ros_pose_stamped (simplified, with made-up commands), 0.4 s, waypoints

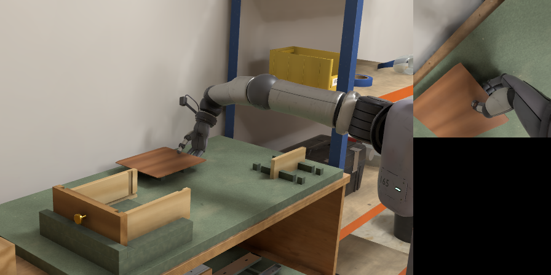R 377 -616 59, 81 47 -34, -30 -17 -94, 12, tips 13 29 103, 17 53 105, 3 53 105, -10 55 102. Base. Camera 884 923 612, -34 -89 -30, -94 34 4
pose: {position: {x: 0.3770, y: -0.6160, z: 0.0592}, orientation: {x: -0.710, y: 0.408, z: -0.287, w: 0.497}}
gripper: {position: 0.0118}
thumb: {thumb_x: 0.0130, thumb_y: 0.0286, thumb_z: 0.1030}
index: {index_x: 0.0173, index_y: 0.0530, index_z: 0.1046}
middle: {middle_x: 0.0033, middle_y: 0.0529, middle_z: 0.1047}
ring: {ring_x: -0.0103, ring_y: 0.0550, ring_z: 0.1019}
base: {forward: 0.0000, left: 0.0000, turn_left: 0.000}

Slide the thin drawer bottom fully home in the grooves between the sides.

pose: {position: {x: 0.3874, y: -0.6101, z: 0.0593}, orientation: {x: -0.710, y: 0.409, z: -0.287, w: 0.497}}
gripper: {position: 0.0185}
thumb: {thumb_x: 0.0129, thumb_y: 0.0242, thumb_z: 0.1045}
index: {index_x: 0.0173, index_y: 0.0553, index_z: 0.1051}
middle: {middle_x: 0.0033, middle_y: 0.0552, middle_z: 0.1059}
ring: {ring_x: -0.0103, ring_y: 0.0549, ring_z: 0.1020}
base: {forward: 0.0001, left: 0.0001, turn_left: 0.000}
